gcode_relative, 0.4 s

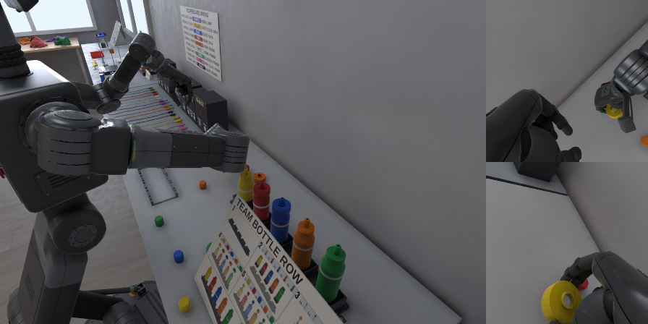R 550 2 74, 1 0 -100, 91 41 0, 47, tips 15 16 124, 24 78 125, 6 78 125, -10 40 59, -21 40 53. L 451 118 351, 0 0 -100, -91 42 0, 8, tips 15 -30 125, 15 -63 126, 6 -43 75, -10 -40 66, -22 -39 59. Base. Camera -64 -742 732, 57 60 -56, 72 -69 -1

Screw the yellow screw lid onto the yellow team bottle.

T1 G91 G1 X-10.0 Y-28.7 Z30.3 A-0.1 B0.1 C25.9 S32.9
T1 M100 (ring) -0.9 1.6 -1.9
T1 M100 (little) -0.3 0.8 -1.2
T2 G91 G1 X0.0 Y-0.4 Z0.0
